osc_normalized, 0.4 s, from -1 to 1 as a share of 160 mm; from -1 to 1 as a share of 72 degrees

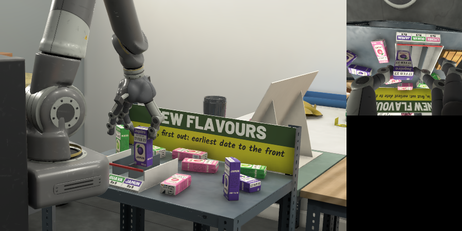R 472 233 174, 24 11 -96, -32 95 3, 44, tips 0 -37 176, 30 94 176, 0 30 178, -30 108 170. Base. Camera -526 -1129 560, 62 76 -20, 78 -63 3

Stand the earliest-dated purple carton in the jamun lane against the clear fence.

[-0.036, -0.014, -0.222, -0.003, 0.012, 0.000, 0.62, 0.000, 0.000, 0.000, 0.000, 0.000, 0.000, 0.000, 0.000, 0.000, 0.000, 0.000, 0.000, 0.000, 0.000, 0.000]
